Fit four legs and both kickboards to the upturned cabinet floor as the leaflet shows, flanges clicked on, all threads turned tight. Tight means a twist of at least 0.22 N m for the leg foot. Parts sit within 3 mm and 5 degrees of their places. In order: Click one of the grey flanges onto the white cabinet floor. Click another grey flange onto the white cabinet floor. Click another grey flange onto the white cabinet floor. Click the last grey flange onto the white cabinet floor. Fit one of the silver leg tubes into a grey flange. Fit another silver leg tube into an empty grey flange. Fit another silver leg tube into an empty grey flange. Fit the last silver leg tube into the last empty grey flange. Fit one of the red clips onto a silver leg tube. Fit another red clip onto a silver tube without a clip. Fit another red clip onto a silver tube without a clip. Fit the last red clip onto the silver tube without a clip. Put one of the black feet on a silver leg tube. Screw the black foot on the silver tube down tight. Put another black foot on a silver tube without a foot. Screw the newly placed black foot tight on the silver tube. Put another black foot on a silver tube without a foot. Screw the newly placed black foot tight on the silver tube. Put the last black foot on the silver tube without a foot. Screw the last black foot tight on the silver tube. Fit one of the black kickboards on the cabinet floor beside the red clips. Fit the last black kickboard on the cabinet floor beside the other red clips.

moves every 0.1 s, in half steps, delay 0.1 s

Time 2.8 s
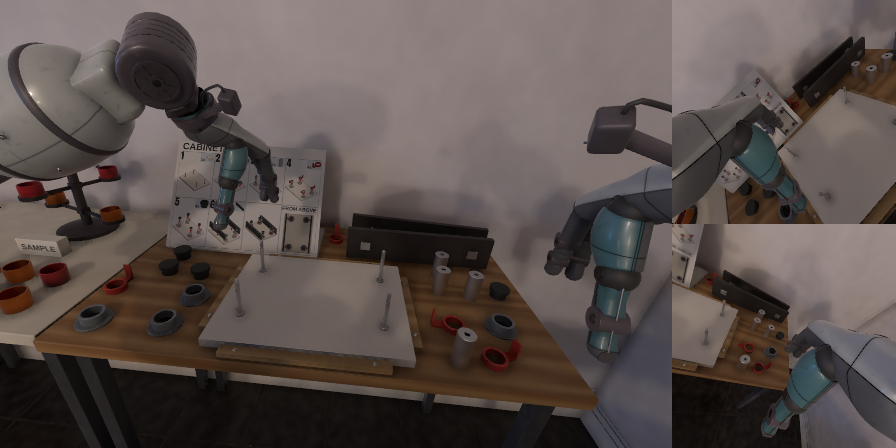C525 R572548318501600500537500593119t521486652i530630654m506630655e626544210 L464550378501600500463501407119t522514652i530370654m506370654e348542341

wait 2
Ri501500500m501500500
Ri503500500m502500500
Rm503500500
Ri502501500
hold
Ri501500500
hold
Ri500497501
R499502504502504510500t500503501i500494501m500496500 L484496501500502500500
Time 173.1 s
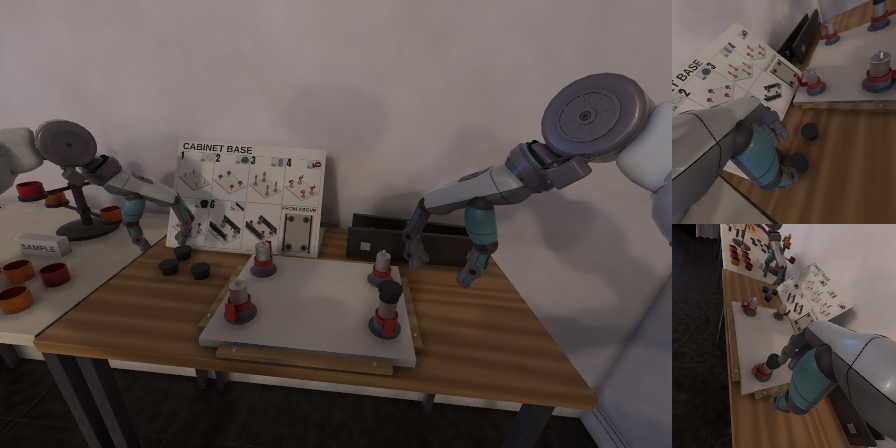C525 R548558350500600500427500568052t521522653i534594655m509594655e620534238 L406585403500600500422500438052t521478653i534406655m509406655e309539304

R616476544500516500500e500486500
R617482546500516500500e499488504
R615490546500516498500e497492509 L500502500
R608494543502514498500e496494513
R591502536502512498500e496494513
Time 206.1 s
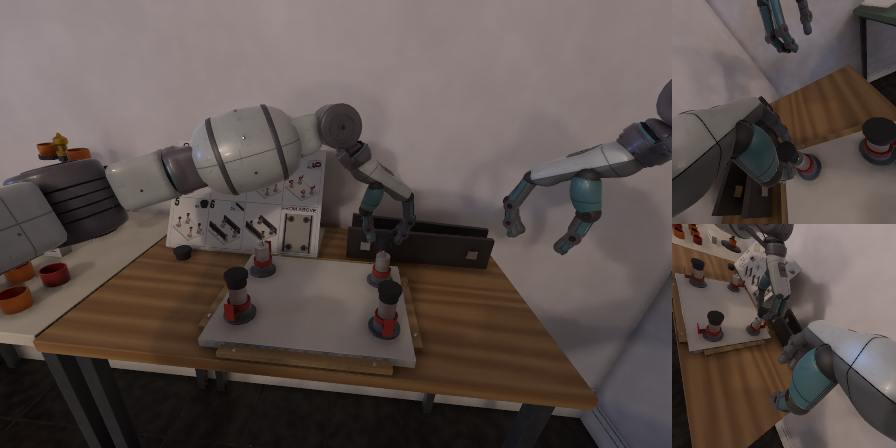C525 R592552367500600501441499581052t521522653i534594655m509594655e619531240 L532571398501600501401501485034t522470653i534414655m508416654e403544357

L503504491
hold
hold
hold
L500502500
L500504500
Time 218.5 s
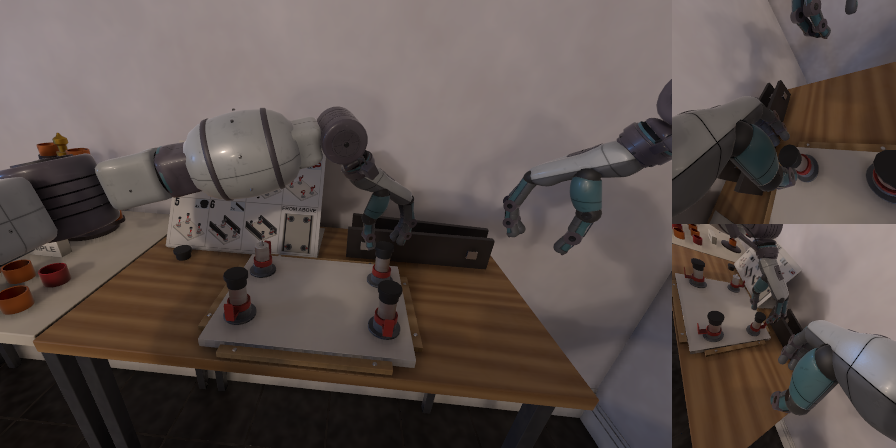C525 R592552367500600501441499581052t521522653i534594655m509594655e620531240 L533575397501600501412501452052t521478653i533406654m509405654e400543357

L500508500500500500500t501493500i500503500
L500504498t500499500i500501500m501500500
Lt500498500i500501500m500501500
Lt500490498i500506499m500506499
Lt500500501i500501500m500501500
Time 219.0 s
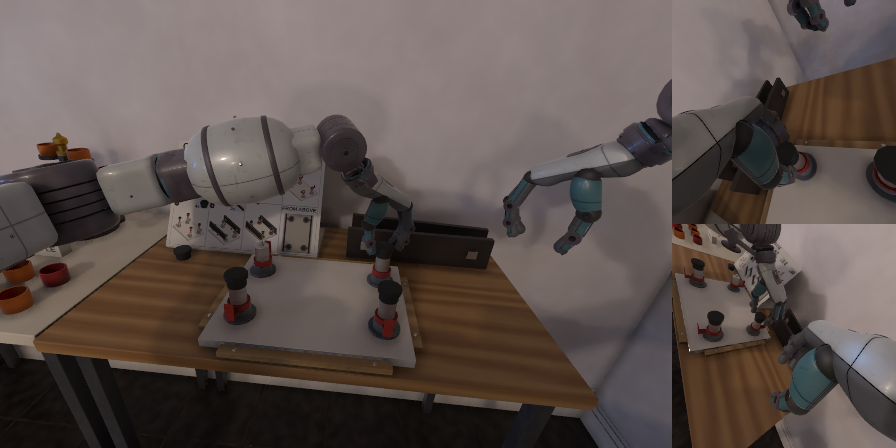C525 R592552367500600501441499581052t521522653i534594655m509594655e619531240 L532577397500600501412501452047t521475653i533408654m509407654e400544356

Lt500502501i500503501m500502501
Li500505501m500504501
Lt500501500i500509500m500509500
Li500502500m500510500
Lm500501500
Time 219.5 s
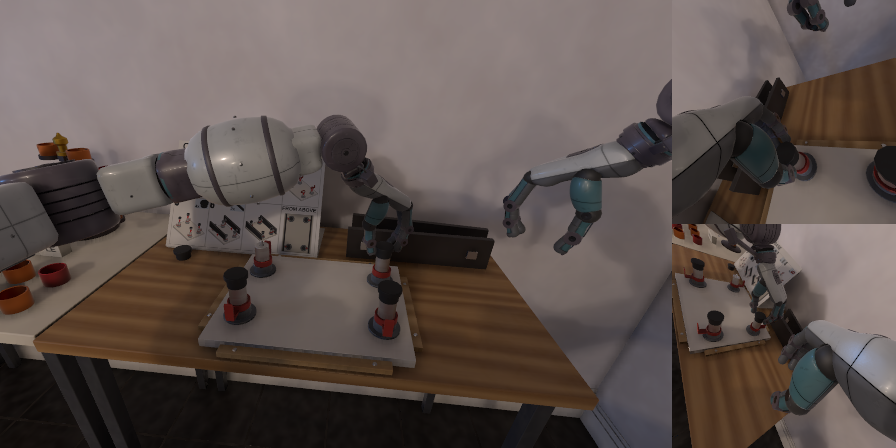C525 R592552367500600501441499581052t521522653i534594655m509594655e620531240 L533577397500600501412501452040t521475654i534414655m509415655e400544356

Lt501486498i499508498m500504498
Lt502473494i499515496m499510495
Lt503466490i498519494m499515493
Lt502474493i498516496m500512496
Lt502475493m500511496
Lt502472492i498517495m500512495
Lt503469491i497519495m499514495
hold
L500500500500504500500
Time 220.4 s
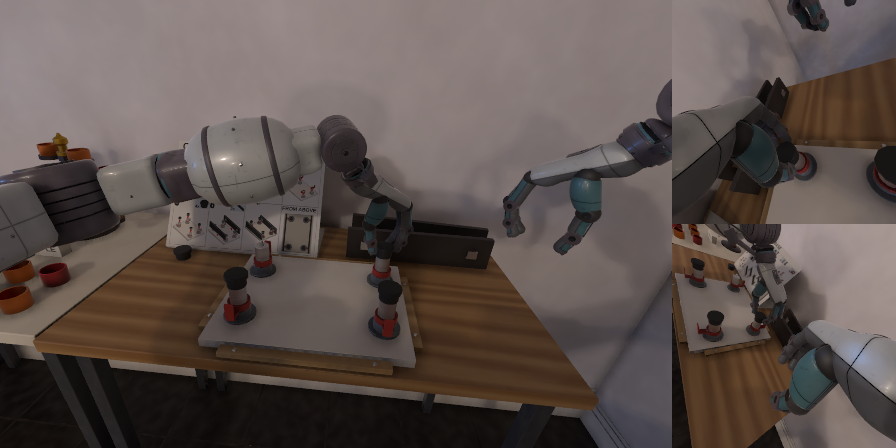C525 R592552367500600501441499581052t521522653i534594655m509594655e619531240 L533577397500600501413501452034t521471653i534415655m509417654e400544356

L500500500500522500500t502475493i498516495m500511496
L500500500500544500500t502478494i498514496m500509497
L500500500500560500500t502475493i498516495m500510496
L500498500500568500500t502477494i498515496
L500498500498572500500t501477494e543506501
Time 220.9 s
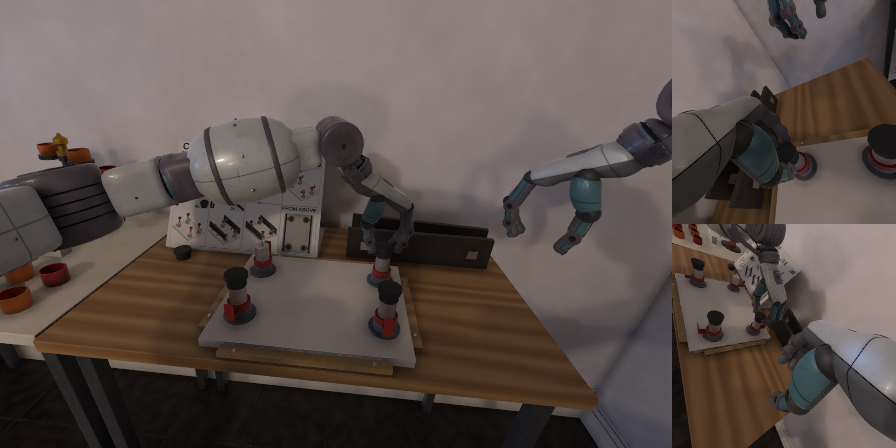C525 R592552367500600501441499581052t521522653i534594655m509594655e620531240 L533577397500600501403501475034t522471653i533415655m508417654e401546356

L500498500498572500500t500477494
L498498498500568500500m500509497
L498498498500562500500t499474492i498518495m500510496
L498498498500552502500t499471491i498520494m500512495
L498498498500544502500t498469491m501513495
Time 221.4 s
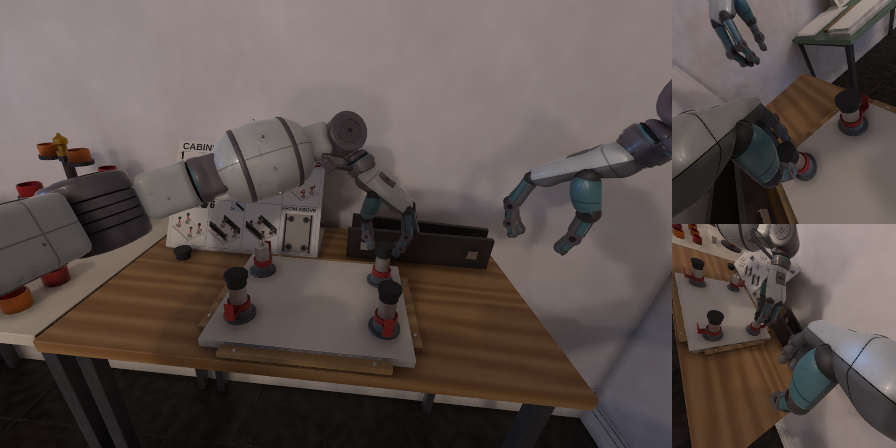C525 R592552367500600501441499581052t521522653i534594655m509594655e620531240 L533577397501600501406501533034t524471653i533414655m508418654e413548356

L498496498500540502500
L498496498500538502500t497470491e544482497
L498498498500530502500
L496498499500520502500
L496496499500516502500
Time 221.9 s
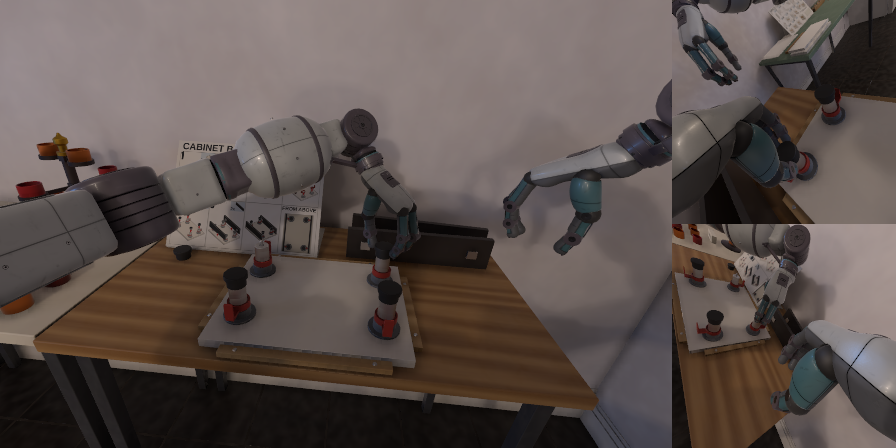C525 R592552367500600501441499581052t521522653i534594655m509594655e620531240 L533578397501600500421501561034t525470653i533414655m509418654e424546356

L496498499500514502500t495470490
L496498499500514502500
L496496501500514502500
L496496501500516502500
L496496501502514500500t495470491
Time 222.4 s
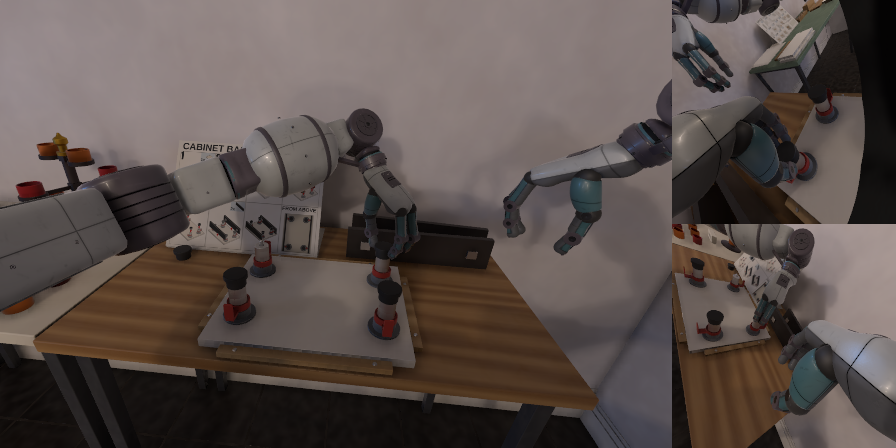C525 R592552367500600501441499581052t521522653i534594655m509594655e620531240 L533578397501600500428500569034t524470653i533414655m509418654e428545355

L496496501502514500500
L496496501500514502500
L498500500500500500500t493470490m500512495
hold
L498498498
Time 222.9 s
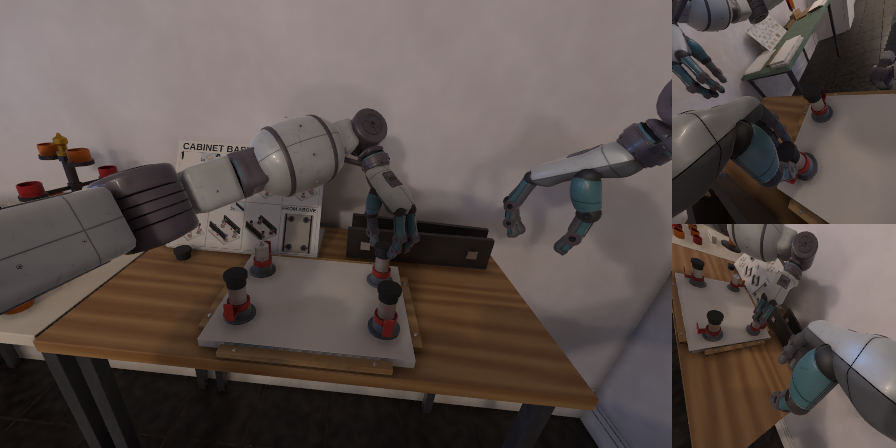C525 R592552367500600501441499581052t521522653i534594655m509594655e619531240 L533578397501600500433501574034t523470653i533414655m509418654e431544355

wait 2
Lt498473492i499519495m500511496
Lt499488497i499508498m500505498
Lt501500500i499500500m500499500
Lt500501500i499499500
Li500499500m500499500
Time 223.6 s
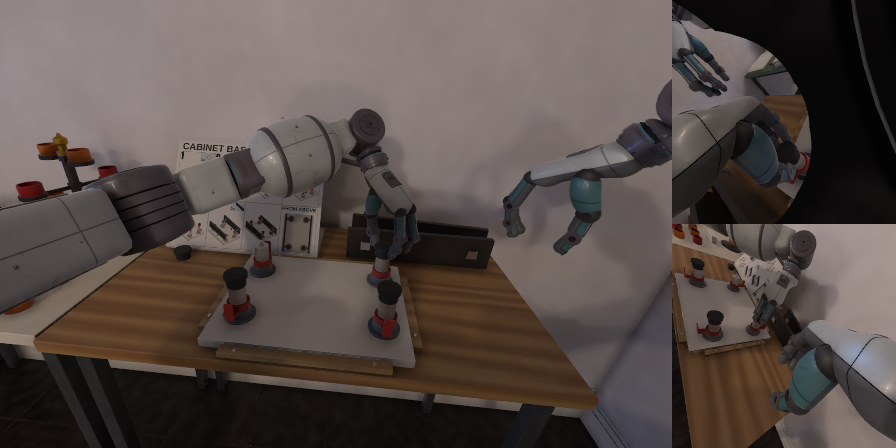C525 R592552367500600501441499581052t521522653i534594655m509594655e620531240 L533578397502600500432501573036t521472653i533413655m509417654e430545355

Lt499500500m500499500
Lt500501500i500499500m500498500
Lt500504500i500496500m500494500
Li500496499m500493500
Lt500501500i500498499m500496500
hold
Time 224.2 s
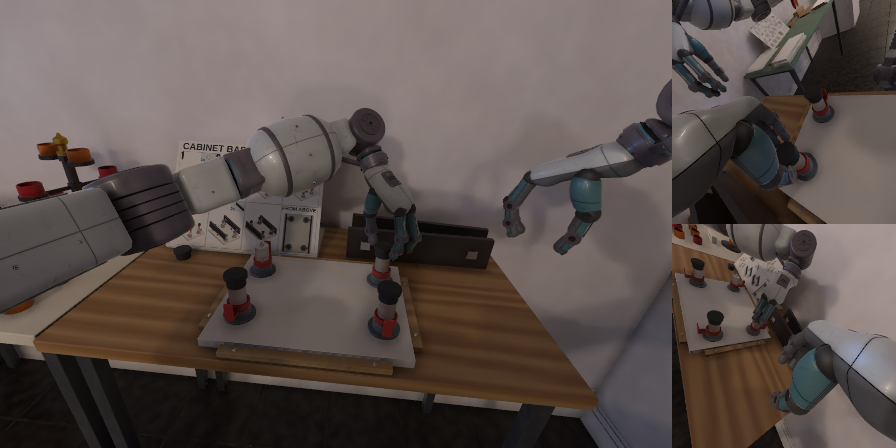C525 R592552367500600501441499581052t521522653i534594655m509594655e619531240 L533577397501600500432501573047t521476653i533408655m509409654e430545355

Li500501500
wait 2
L500474502500498500500t500503500i500497500m500497500
L501452508500492500500
L504446526500474500500
L507472543500456502500
L507516558500444502500e474500504
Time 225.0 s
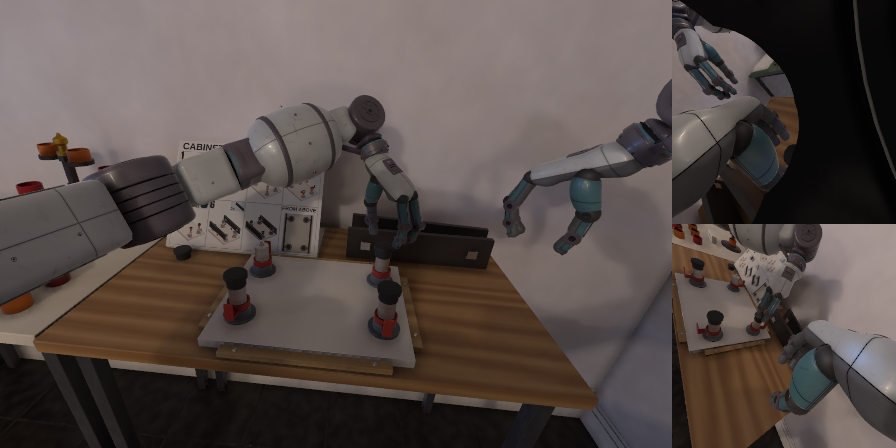C525 R592552367500600501441499581052t521522653i534594655m509594655e619531240 L534570399501600500427501568051t521478653i533406654m509406654e431541355

L510556559500440500500e466520505
L506574550500450500500
L506568536500464500500
L501552518502480500500
L497538507
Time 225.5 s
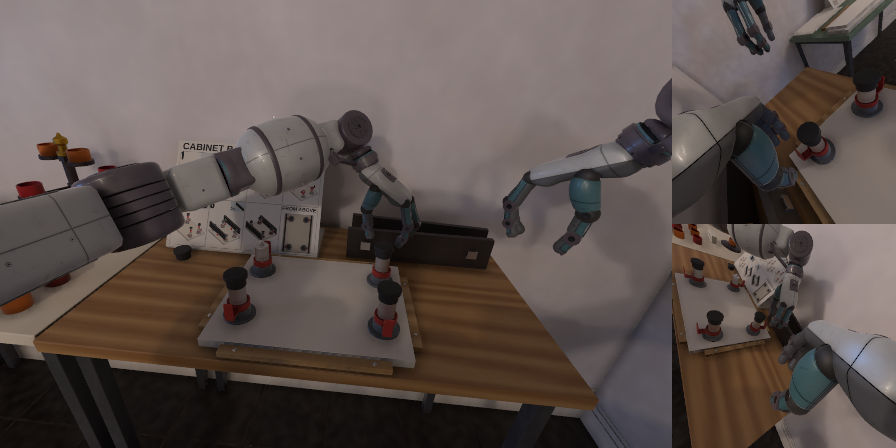C525 R592552367500600501441499581052t521522653i534594655m509594655e620531240 L535580411499600499405500532051t521478653i533406654m509406654e426545355

L490524500
L486516500
L484508503
L484502503
L484500501
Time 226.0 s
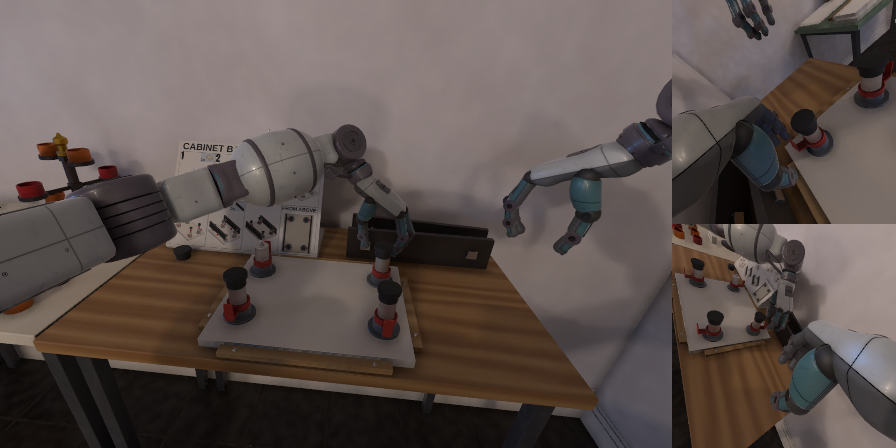C525 R592552367500600501441499581052t521522653i534594655m509594655e620531240 L533586412500600501404500528051t521478653i533406654m509406654e422549356

L486500500
L492502499
L496502501
hold
hold
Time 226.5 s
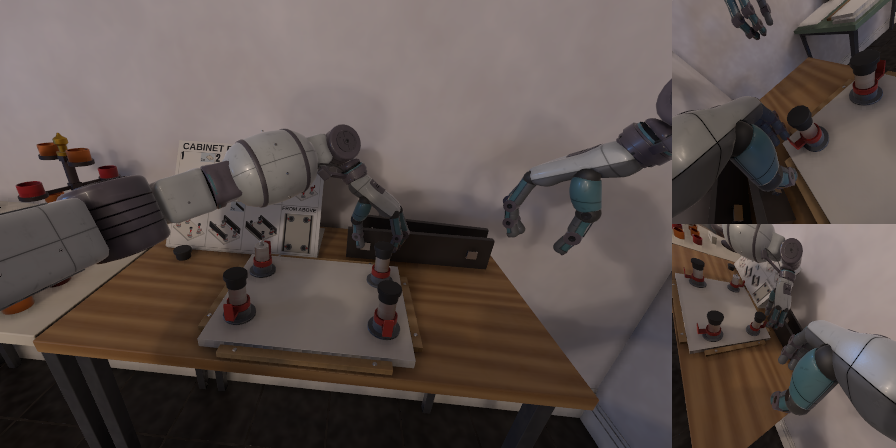C525 R592552367500600501441499581052t521522653i534594655m509594655e620531240 L530586412500600501404500528052t521478653i533406654m509406654e419550356

L506500499
L510496498
L510474498
L500450500e501470504
L474434502500496500500e473464506
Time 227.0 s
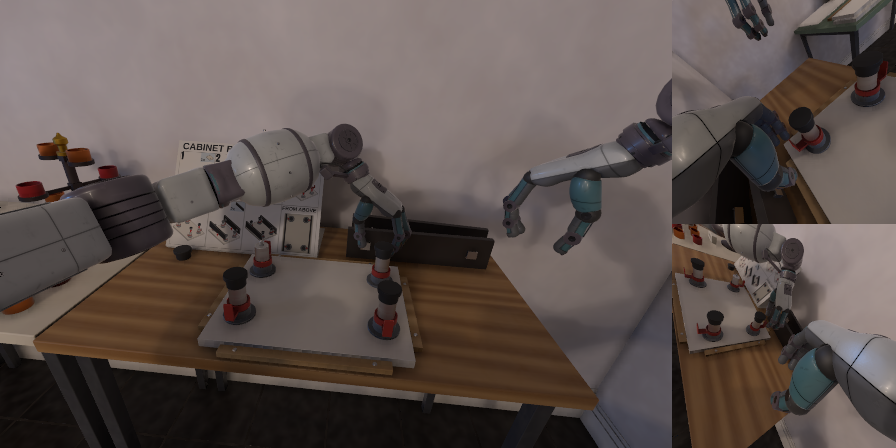C525 R592552367500600501441499581052t521522653i534594655m509594655e620531240 L531585412500600500404500528051t521478653i533406654m509406654e421549356

L442434503500492500500e442472507
L406456505500486498500e399492504
L384480507498482498500e380506499
L372502508498480500500e369514491
L372504508498480500500e374514484
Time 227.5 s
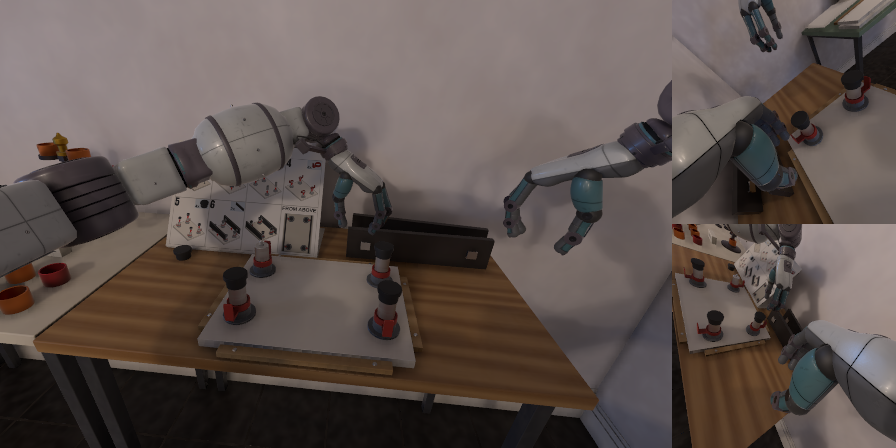C525 R592552367500600501441499581052t521522653i534594655m509594655e620531240 L515573413500600501402500520052t521478653i533406654m509406654e403544357

L371510506498480500500e375514478
L371510506498480500500e382512472
L371512506498480500500e385510466
L374514508498480500500e390506461
L374516508498480500500e394502458
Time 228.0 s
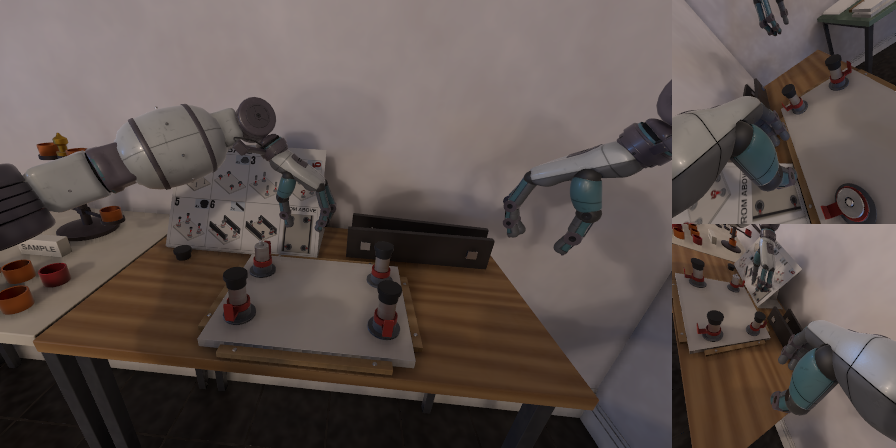C525 R592552367500600501441499581052t521522653i534594655m509594655e620531240 L483574415500600501400500502052t521478653i533406654m509406654e372547351

L373516506498480500500
L373518506498480500500
L375518506500480500500
L373520506500480500500e412496445
L374520508500480500500e414490441
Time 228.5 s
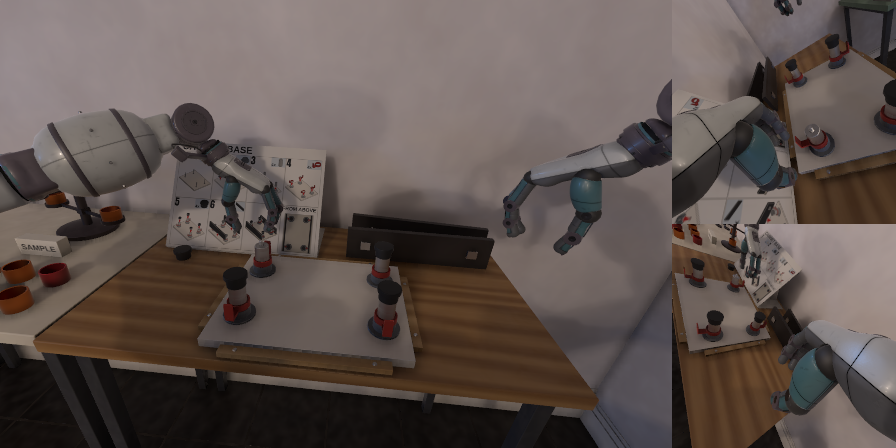C525 R592552367500600501441499581052t521522653i534594655m509594655e620532240 L451579417501600500401501484052t521478653i533406654m509406654e347548339

L374520508498480500500
L378522508498480500500
L384522507498482500500
L393522505500484500500
L415522503500486502500
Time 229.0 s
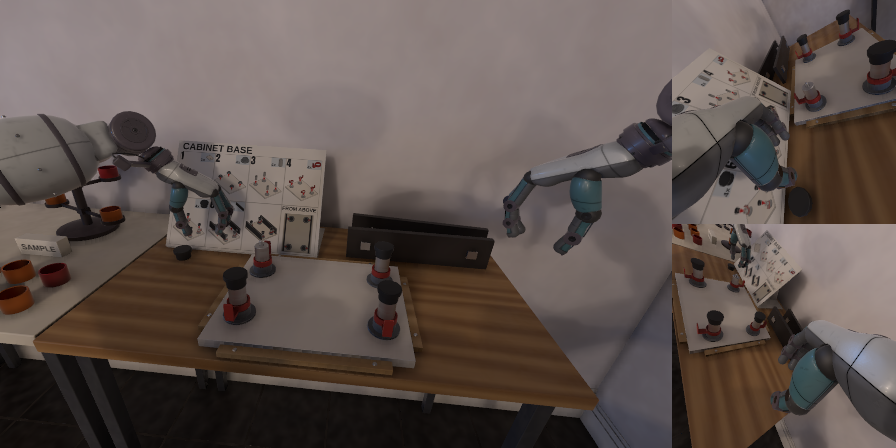C525 R592552367500600501441499581052t521522653i534594655m509594655e620531240 L420584419501600500405501467052t521478653i533406654m509406654e327547324

L440518504500490502500
L470510503e486490486
L490504502500498500500
hold
hold
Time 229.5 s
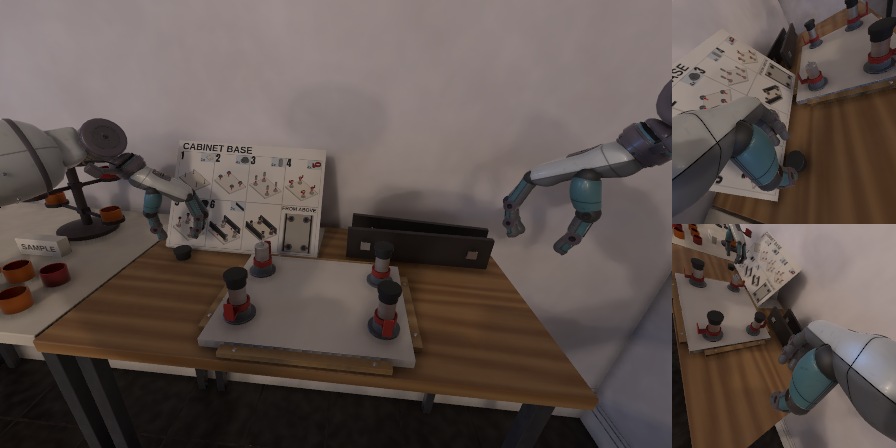C525 R592552367500600501441499581052t521522653i534594655m509594655e620531240 L406588420501600500408501461052t521478653i533406654m509406654e321545318

hold
L498516500
L498534500500500502500
L498548500
L500548500t501498500i500501500m500501500
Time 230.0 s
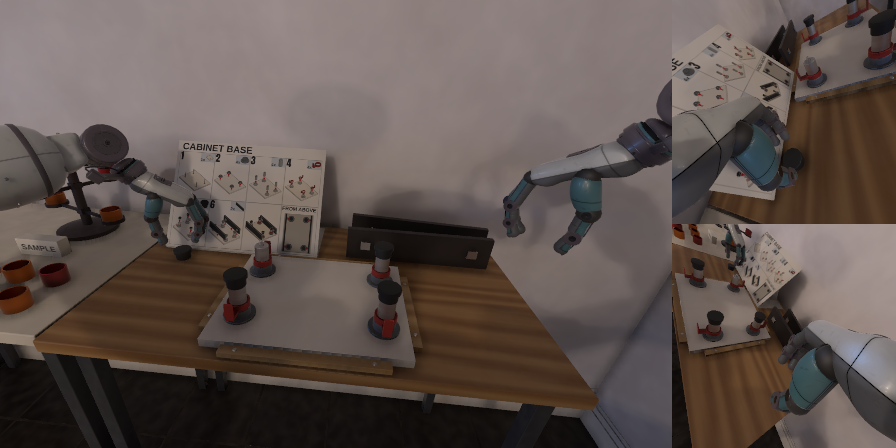C525 R592552367500600501441499581052t521522653i534594655m509594655e620531240 L406592419500600500408500460052t521478653i533406654m509406654e321546318

L498540500t501496500
L500528500t501487499i500505500m500506499
L500514500t500499500i500502500m500502500
Lt500493499i500504499m500504499
Lt500505501i500499501m500499501
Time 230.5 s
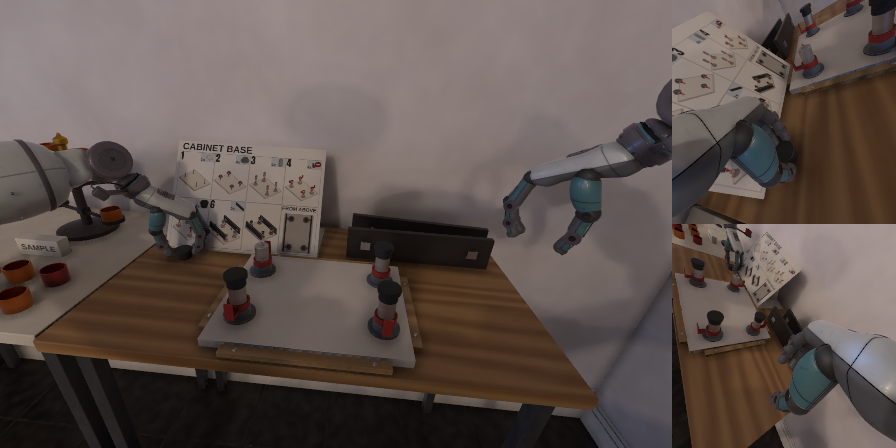C525 R592552367500600501441499581052t521522653i534594655m509594655e620531240 L406600420500600500408500461041t522471653i533409654m509410654e321548317

L500500500t500502501i500500501m500500501
Lt500503501i500499501m500504501
Lt500501500m500508500
Lm500510500
Lm500502500
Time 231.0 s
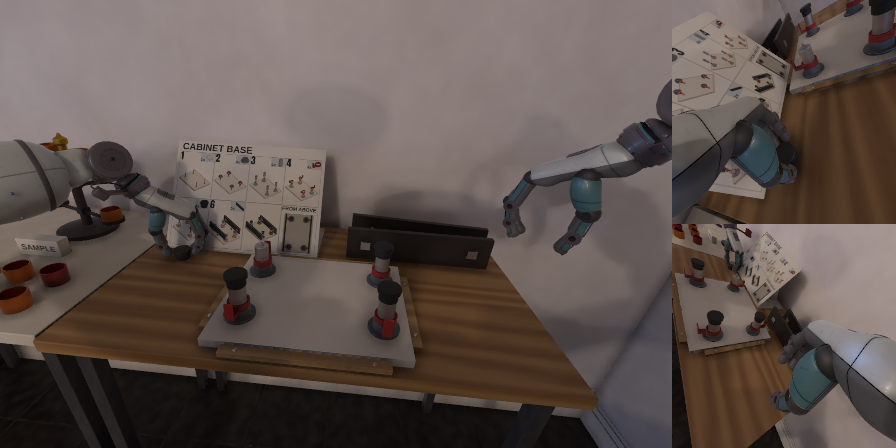C525 R592552367500600501441499581052t521522653i534594655m509594655e620531240 L406600420500600500408500460042t521474654i533409655m509415655e321548317

Lt501486497i500508498m500503498
Lt502472494i499514497m500508496
Lt503466490i499517496m500515494
Lt502469491m499516494
Lt501475493i498513497m499514494
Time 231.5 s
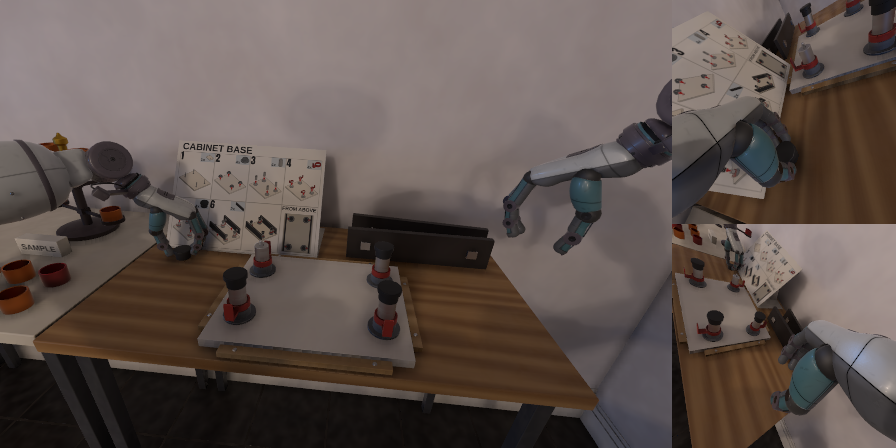C525 R592552367500600501441499581052t521522653i534594655m509594655e620531240 L406600420500600500408500461035t522469653i534413654m509415655e321548317

Lt501479495i498511498m499513496
Lm500512496
hold
hold
L502478500
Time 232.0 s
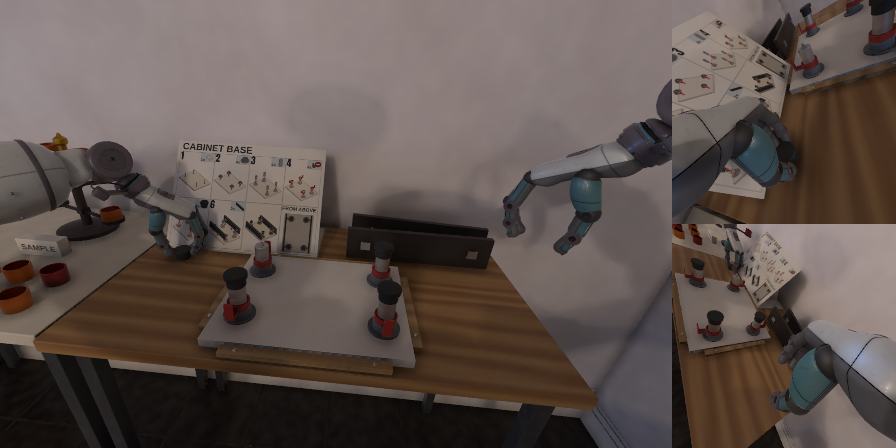C525 R592552367500600501441499581052t521522653i534594655m509594655e620531240 L406600420500600500408500460035t522470653i534414655m509415655e321548317

L510454496500498500500
L541436487t501476493m500513495
L573438478500496500500t501478494m500512495e515486518
L597440470500496500500t501476493m500513495e522490525
L602442469500494500500e529490532
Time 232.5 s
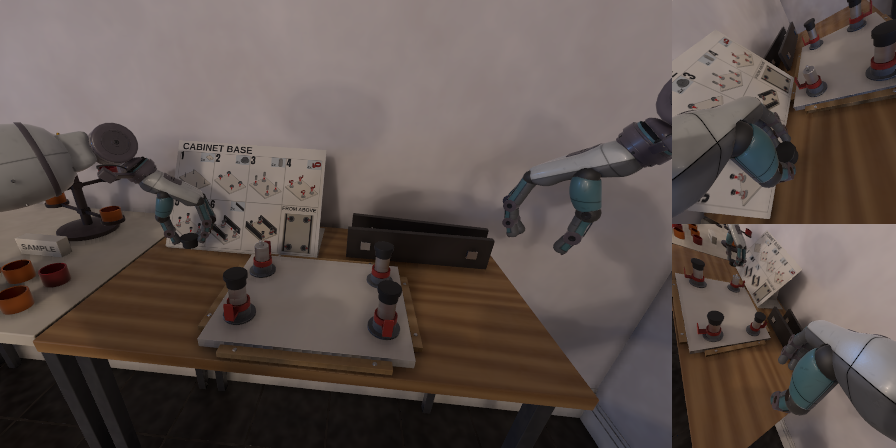C525 R592552367500600501441499581052t521522653i534594655m509594655e619531240 L416588417500600500409500459035t522470653i534414655m509415654e322546319

L606446467500496500500t502473493i498513497m499514495e536494537
L610448468500496500500t502470491i498514496m499516494e543492542
L610452466500496500500t502468490i498515496
L610456468500494500500
L606466469
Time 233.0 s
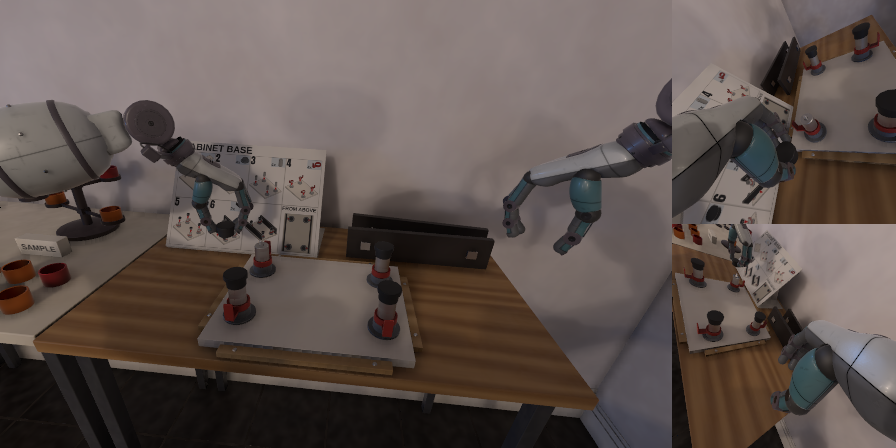C525 R592552367500600501441499581052t521522653i534594655m509594655e620532240 L443574408500600500411500455035t521470653i533414654m509416654e331544328

L598478470502496498500e548494537
L571498478502496498500e534496525
L546512486e523504515
L519516493
L506508497500500500500t502475493i499512497m500514495
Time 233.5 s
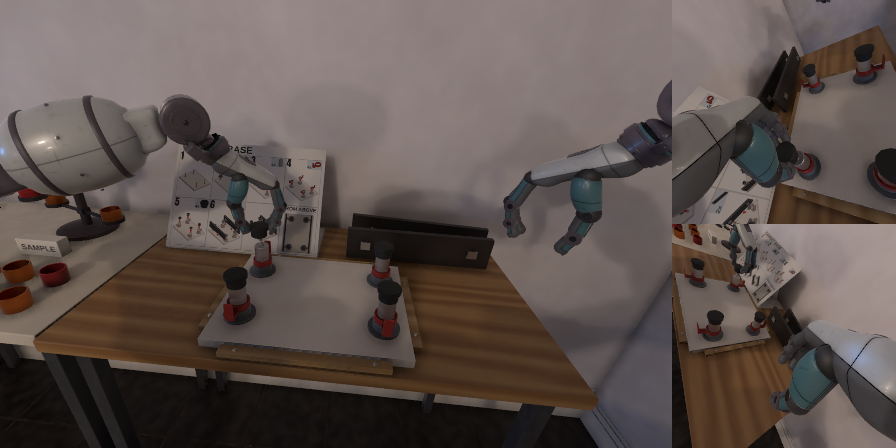C525 R592552367500600501441499581052t521522653i534594655m509594655e620531240 L462572403500600501412500452035t521470653i534414654m509416654e342544336

Lt502478495i499510498m500512496
hold
hold
L502500500
L502502498
L501506496
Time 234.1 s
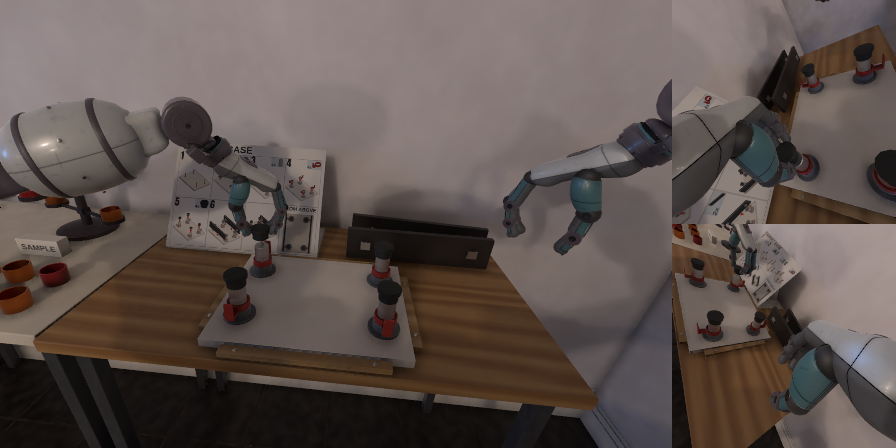C525 R592552367500600501441499581052t521522653i534594655m509594655e620531240 L462573402500600501412500452035t521470653i534414655m509415654e342545337

L500510498
L500512498
L500512500
L502512500
L502512500
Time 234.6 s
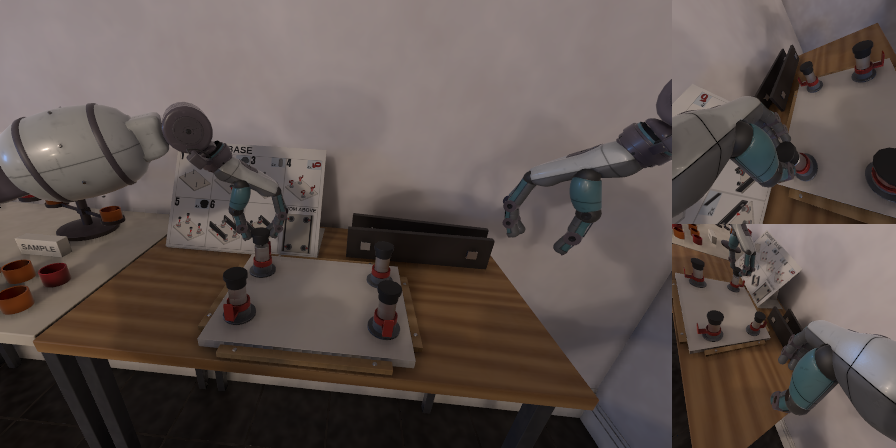C525 R592552367500600501441499581052t521522653i534594655m509594655e620531240 L462575402500600501412500452035t521470653i534414655m509415654e342546336

L500512500
Lt503475493
Lt503472492i498512497m499514495
L500500500t504469490i498514496m499516494
hold
hold
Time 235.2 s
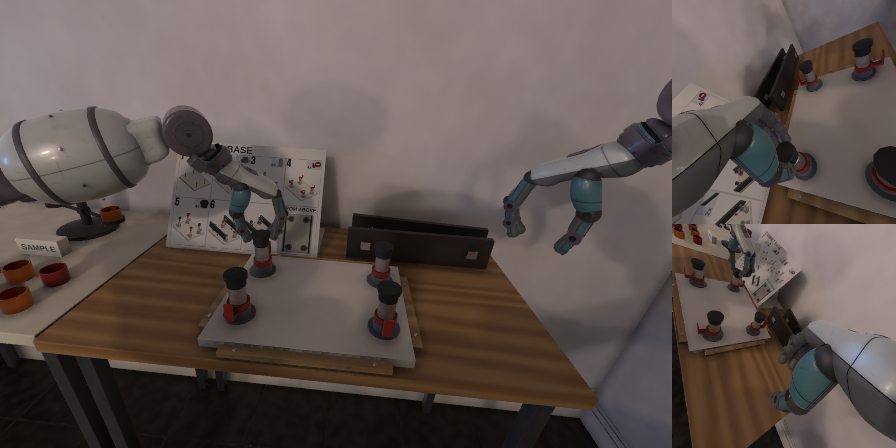C525 R592552367500600501441499581052t521522653i534594655m509594655e620531240 L462576402500600501412500452035t521470653i534414654m509416654e342546336

Lt503470491
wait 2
Lt502484497i499507499m500508498
Lt500499500i500500501m500501500
Lt500501500i500499500m500499500
hold
Lt500500499i500499499m500499499
Li500499500m500499500
Lt500503500i500496500m500496500
hold
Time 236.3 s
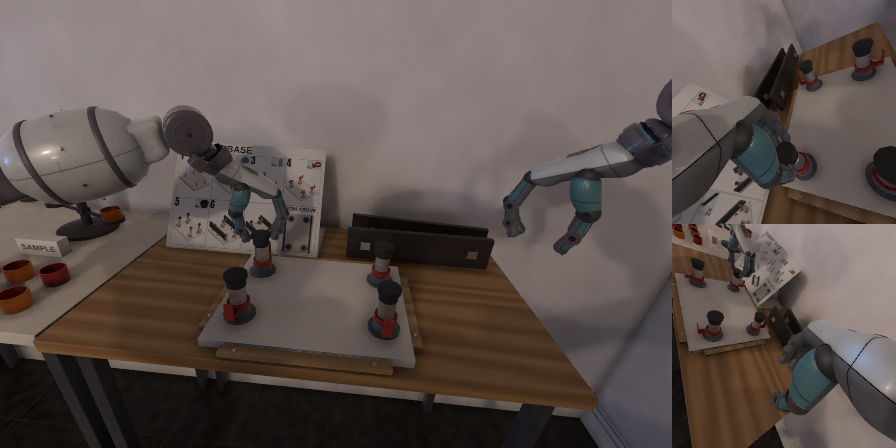C525 R592552367500600501441499581052t521522653i534594655m509594655e620531240 L462576402500600501412500452040t521473653i534412654m509413655e342546336

L502494500t500505500i500496500m500495500
L502482500t500504500i500496500m500495500
L505468503
L507460507i500499500
L516470514
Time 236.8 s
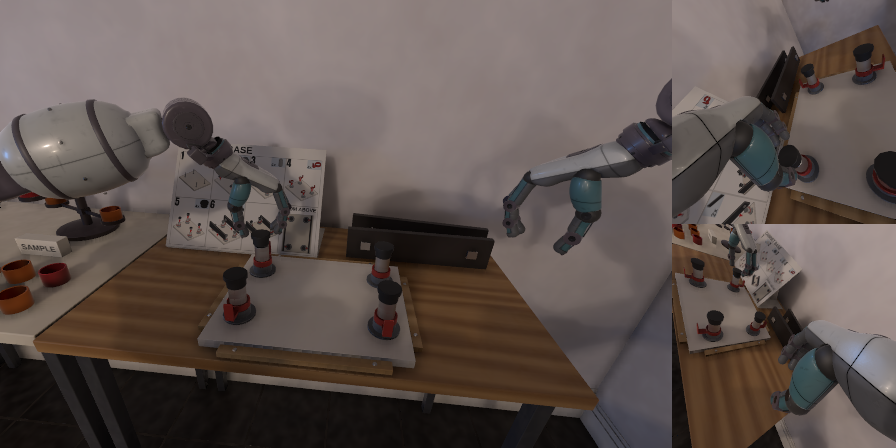C525 R592552367500600501441499581052t521522653i534594655m509594655e619531240 L463572402500600501412500452052t521478653i534405654m509406655e343545337

L526486522
L528506522
L516518512
L505522503
L498518500
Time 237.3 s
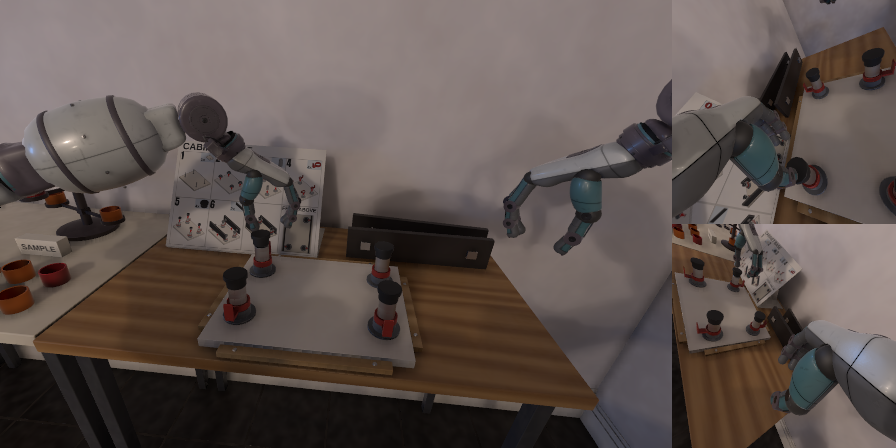C525 R592552367500600501441499581052t521522653i534594655m509594655e620531240 L468571406500600500412500452052t521478653i534406654m509406655e349545340

L498512500
hold
hold
L495514519t500501501
L494514535
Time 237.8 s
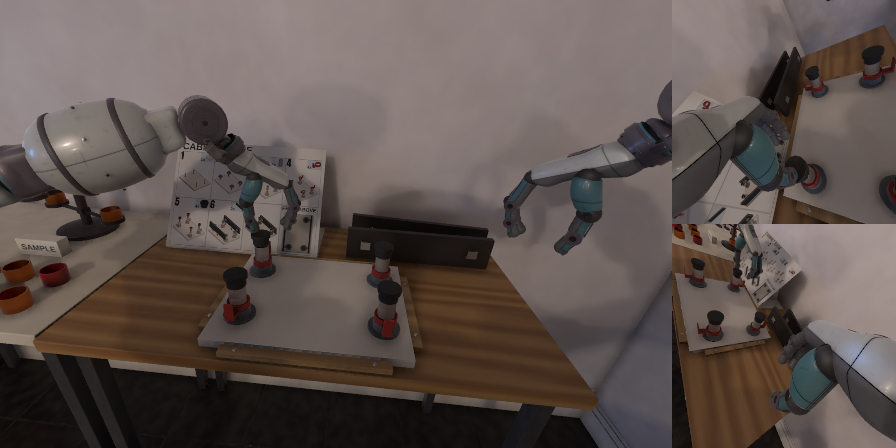C525 R592552367500600501441499581052t521522653i534594655m509594655e620531240 L468572406499600500412500452052t521478653i534406654m509406655e349546340

L510514547500498498500e522500513
L531514544
L549514516t496498500
L552514486t495496499
L538514457t496494499
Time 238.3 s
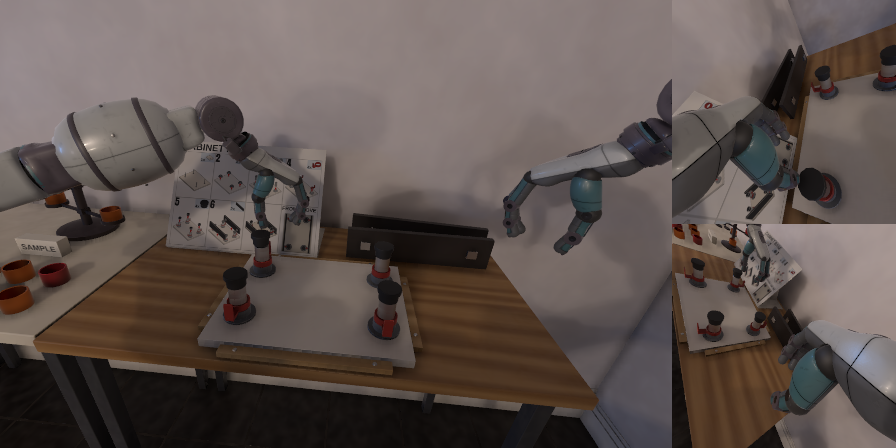C525 R592552367500600501441499581052t521522653i534594655m509594655e619531240 L474572413499600499413499451057t521483654i534406654m509406655e356545344

L511514444t500493499
L479514445t504493500
L455514461t506495501e436498466
L442514491t506499501e444498468
L442514519t506503501e457502474
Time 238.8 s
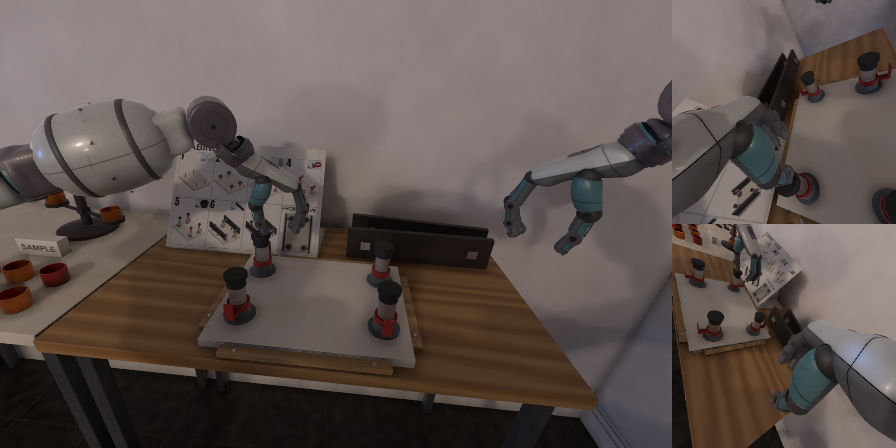C525 R592552366500600501441499581052t521522653i534594655m509594655e620531240 L472572402499600501413500451045t519471652i534406654m509406655e351546342

L461514547t503507501
L488514561t499508501
L519514558t496507501
L545514541t495505501
L557514513t494502500
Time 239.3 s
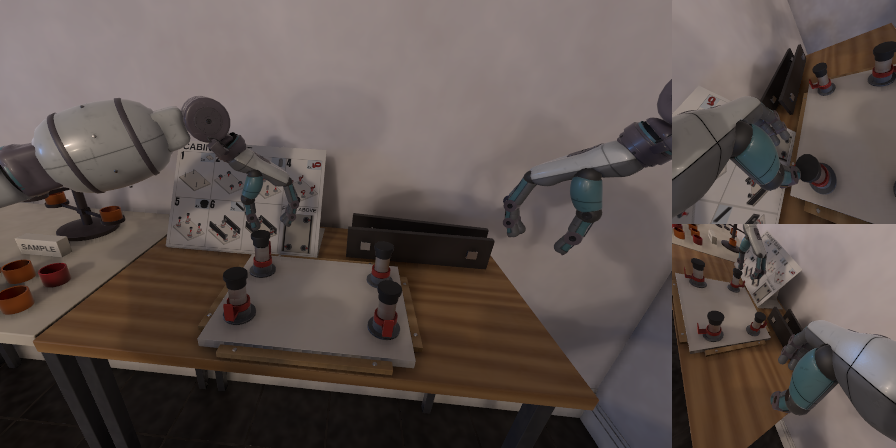C525 R592552366500600501441499581052t521522653i534594655m509594655e619531240 L468572412500600499413499451055t526481654i534406654m509406655e351546342

L556514483t494498500e524504512
L537514456t497494500e498502498
L511514442t501493500
L479514445t505494500
L453514461t507496500
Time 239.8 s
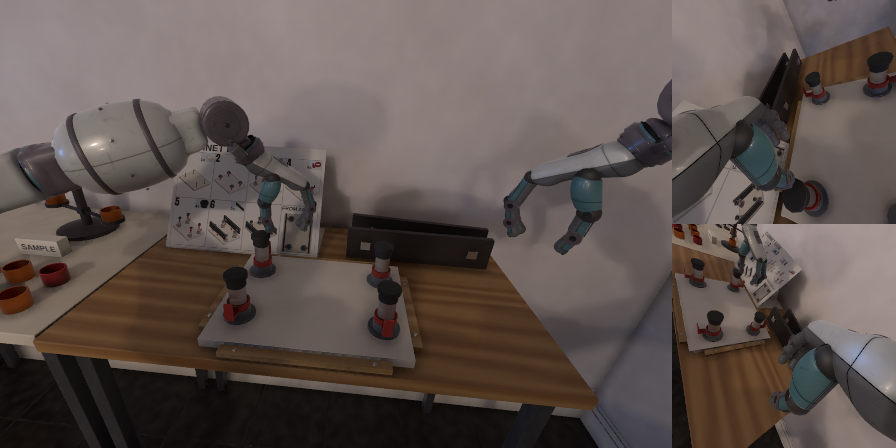C525 R592552367500600501441499581052t521522653i534594655m509594655e619531240 L476572405499600500413499452053t515479653i534406654m509406655e356545344

L442514491t507499500
L442514519t507503501
L461514545500500498500t504506501
L487514559t500507501e511502506
L519514558t497507501e536502521
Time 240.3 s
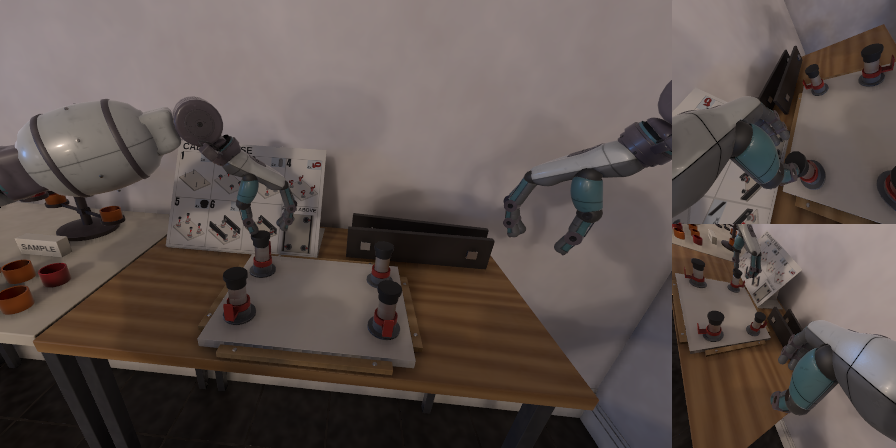C525 R592552366500600501441499581052t521522653i534594655m509594655e620531240 L465572407500600500413500452049t527475653i534406654m509406655e347546339

L545514543t495505501e547500527
L559514513t494502500
L556514483t495497500
L537514456t497494500
L511514442t502493500
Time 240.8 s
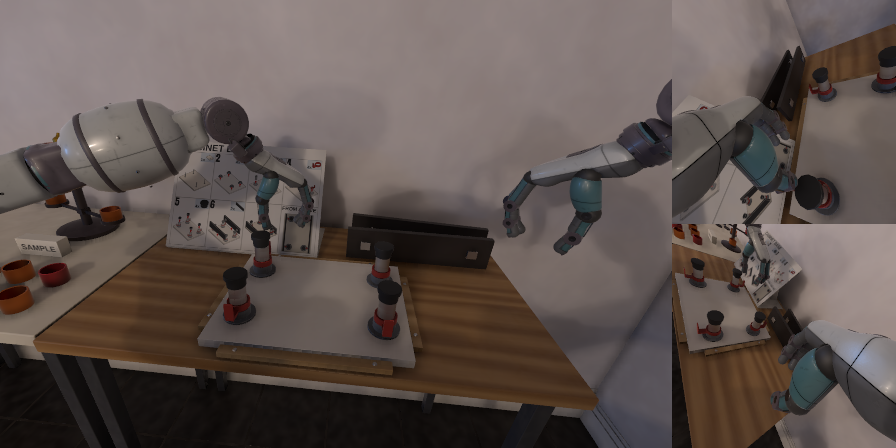C525 R592552367500600501441499581052t521522653i534594655m509594655e620532240 L476573411499600499412499452058t517485653i534406654m509406655e357545345

L479514443t505494500
L453514461t506496500
L442514491t507498501
L442514519t506502501e457500474
L461514547t504505501e484498490
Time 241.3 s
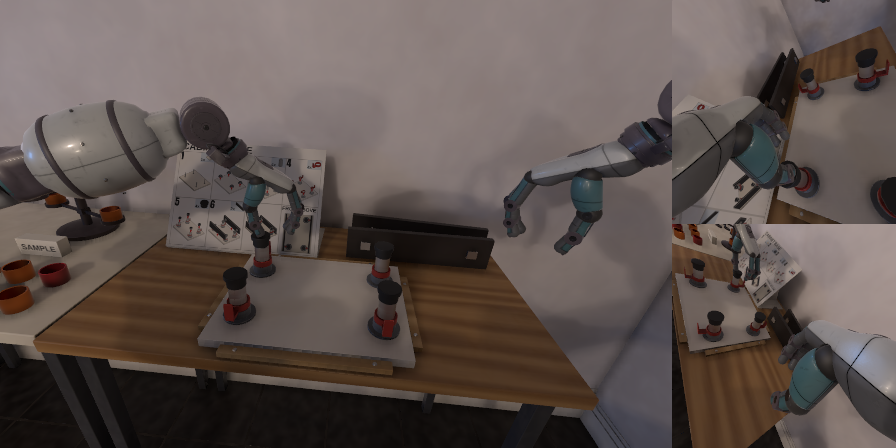C525 R592552366500600501441499581052t521522653i534594655m509594655e620532240 L469573403499600501412500452045t523471653i534406654m509406655e349546340

L488516561t500507501
L519514558t497507501
L545514541t495504500
L559514513t494501500
L556514483t494497500
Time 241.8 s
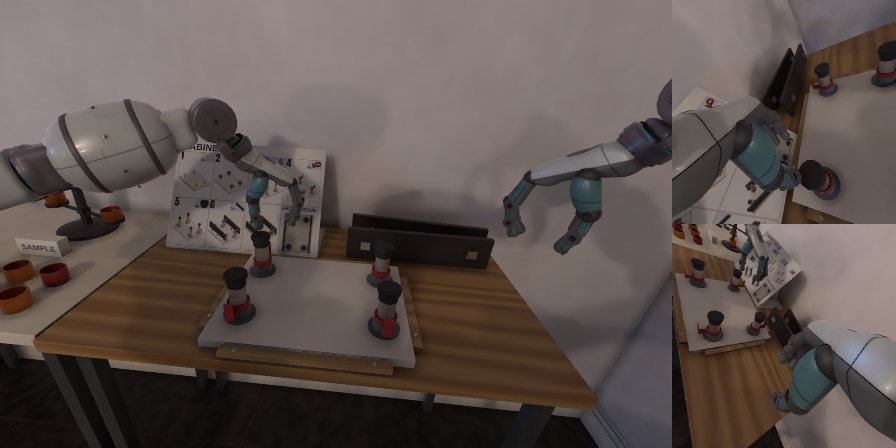C525 R592552367500600501441499581052t521522653i534594655m509594655e619531240 L471573414499600499413499451058t524484654i534406654m509406655e353546343

L537514456t497494500
L511514442t501493500e473506486
L479514445t504494500e449502474
L453514461t506496500e436498466
L442514489t506499500e442504467
